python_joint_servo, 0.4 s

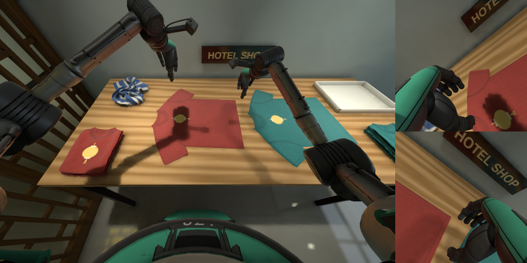R joints 50 24 -29 82 25 -80 25, 643 -207 935, -1 1 -100, 100 -5 -1, 55, tips 15 12 124, 21 82 126, 4 82 125, -12 81 122, -28 84 109. L joints 79 30 -61 89 48 -85 47, 609 97 1046, 0 0 -100, -100 4 0, 54, tips 15 -12 125, 21 -81 125, 4 -82 125, -12 -81 122, -27 -83 109. Torso joints 276. Base. Head 0 48. Camera 117 0 1322, 60 0 -80, 0 -100 0
right.servo_j([0.880, 0.424, -0.499, 1.434, 0.431, -1.391, 0.438])
right.gripper.move(0.055)
right.move_thumb(0.015, 0.012, 0.124)
right.move_index(0.021, 0.082, 0.126)
right.move_middle(0.004, 0.082, 0.125)
right.move_ring(-0.012, 0.081, 0.122)
right.move_little(-0.028, 0.084, 0.109)
left.servo_j([1.383, 0.531, -1.064, 1.561, 0.829, -1.487, 0.821])
left.gripper.move(0.054)
left.move_thumb(0.015, -0.012, 0.125)
left.move_index(0.021, -0.081, 0.125)
left.move_middle(0.004, -0.082, 0.125)
left.move_ring(-0.012, -0.081, 0.122)
left.move_little(-0.027, -0.083, 0.109)
torso.move(0.276)
base.move(0.000, 0.000, 0.000)
head.move(0.001, 0.839)

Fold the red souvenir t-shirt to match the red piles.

right.servo_j([0.855, 0.405, -0.514, 1.379, 0.407, -1.318, 0.438])
right.gripper.move(0.045)
right.move_thumb(0.015, 0.021, 0.124)
right.move_index(0.021, 0.077, 0.125)
right.move_middle(0.004, 0.078, 0.125)
right.move_ring(-0.012, 0.080, 0.122)
right.move_little(-0.028, 0.082, 0.109)
left.servo_j([1.277, 0.564, -1.089, 1.429, 0.786, -1.275, 0.725])
left.gripper.move(0.050)
left.move_thumb(0.015, -0.014, 0.125)
left.move_index(0.021, -0.079, 0.125)
left.move_middle(0.004, -0.079, 0.125)
left.move_little(-0.028, -0.082, 0.109)
